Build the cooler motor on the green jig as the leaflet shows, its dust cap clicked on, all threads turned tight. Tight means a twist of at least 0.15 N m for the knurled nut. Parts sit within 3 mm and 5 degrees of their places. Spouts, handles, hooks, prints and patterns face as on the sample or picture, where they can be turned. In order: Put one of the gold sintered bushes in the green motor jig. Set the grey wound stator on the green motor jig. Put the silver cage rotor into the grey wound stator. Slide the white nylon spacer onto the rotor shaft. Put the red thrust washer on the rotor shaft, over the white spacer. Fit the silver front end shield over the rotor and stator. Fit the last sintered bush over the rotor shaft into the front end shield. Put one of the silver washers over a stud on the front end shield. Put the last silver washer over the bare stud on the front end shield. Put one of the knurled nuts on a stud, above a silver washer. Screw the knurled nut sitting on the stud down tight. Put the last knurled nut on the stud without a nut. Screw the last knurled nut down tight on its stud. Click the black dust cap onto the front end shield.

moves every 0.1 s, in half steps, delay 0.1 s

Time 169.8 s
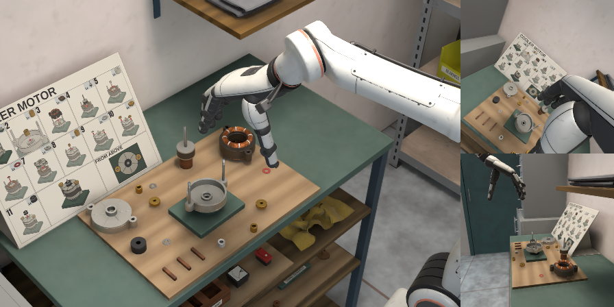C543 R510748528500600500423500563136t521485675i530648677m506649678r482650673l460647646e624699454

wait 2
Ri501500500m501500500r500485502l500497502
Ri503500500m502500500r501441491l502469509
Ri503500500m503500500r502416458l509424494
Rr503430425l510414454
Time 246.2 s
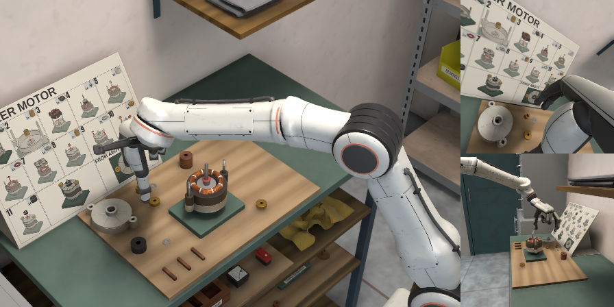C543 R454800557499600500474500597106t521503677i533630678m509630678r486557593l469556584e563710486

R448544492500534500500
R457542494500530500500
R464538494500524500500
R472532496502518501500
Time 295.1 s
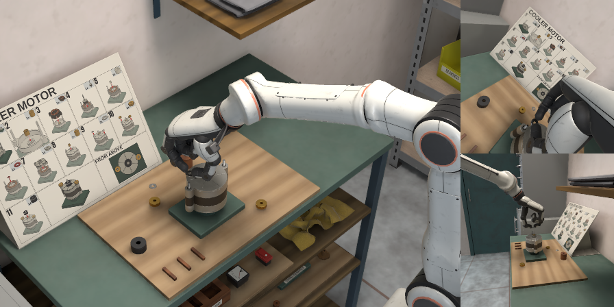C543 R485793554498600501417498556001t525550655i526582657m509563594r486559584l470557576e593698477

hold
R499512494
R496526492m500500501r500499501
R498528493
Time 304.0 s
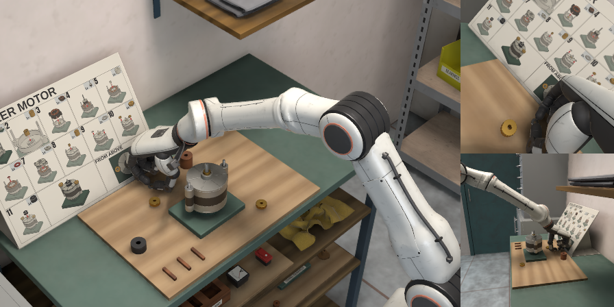C543 R460832583498600501413498549000t525551654i526583656m509562599r486557589l470556580e561721508

Rm500500496r500501496l500501497
R503498500m500500496r500501496l500501497
R503492500
R501486498m500501497r499502498l500501498
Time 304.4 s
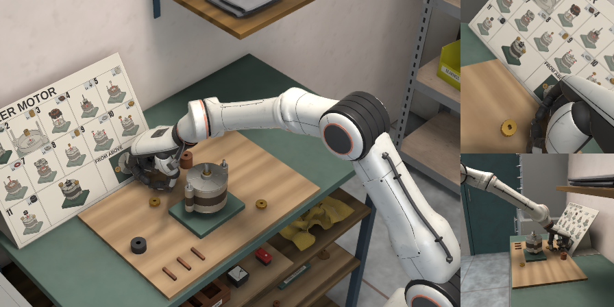C543 R461832582498600501413498549000t524551654i526583656m509562594r486558584l470558575e561721508

R501478498
R503466500t500502499i500498499m500501501r499502500l500500501
R506452499m500500503r500500502l501499502
R512434497
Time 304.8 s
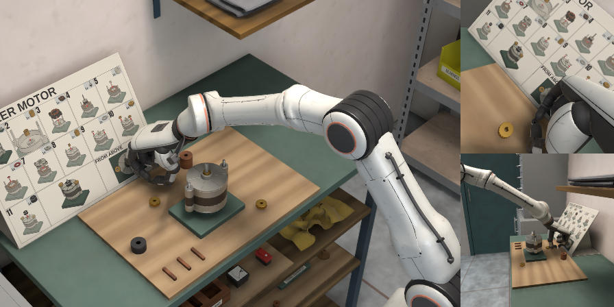C543 R461826582498600501413498549001t524551654i526583656m509563593r486559583l469558575e562719506

R519420495m500500503r500499502l501499502
R531414494498504499500
R543414491498506499500
R554422487498506499500t501502499
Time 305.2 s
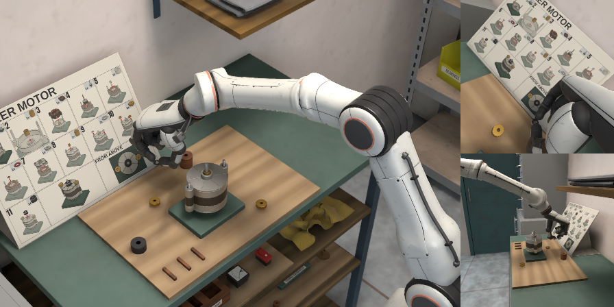C543 R466809581498600501414497551000t524551654i526583656m509562596r486558585l470557577e569713501

R564430484500506497500i501497499m500500499
R575442483500508497500t501503499r500501499l500501499
R582452481498508499500m500500497r500501498l500501498
R587464480498510499500i500496499r500501497
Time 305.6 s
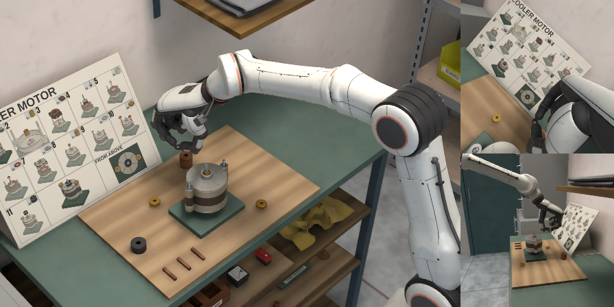C543 R480795578498600501417497555000t525551654i526583656m509562595r486559585l469558577e580705493

R587474480500510497500m500501497l501501498
R582486481500508497500i500496498r500501498
R572498483498508499500
R555508485497506498500
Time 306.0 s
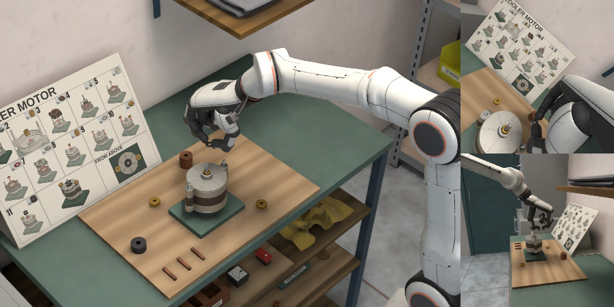C543 R498790574497600502421496561001t525551655i526582657m509563592r486560582l470559574e592699482

R540514488
R522514495500502497500
R511510499i500498499m500500501
Rt500503499m500499502r500499501l500499501
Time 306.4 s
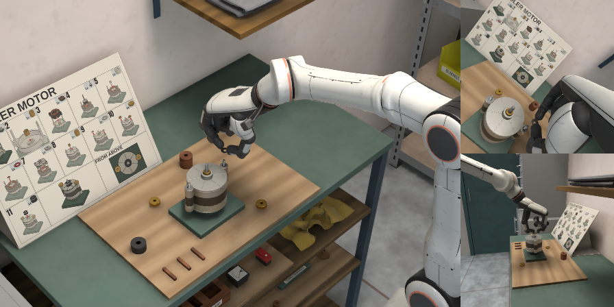C543 R505793572498600502423497563001t525550655i526582657m509563592r486560582l470559574e597698477

R503502500m500499503r500499502l500499502
Rm500499503r500499503l500499503
hold
R500500500
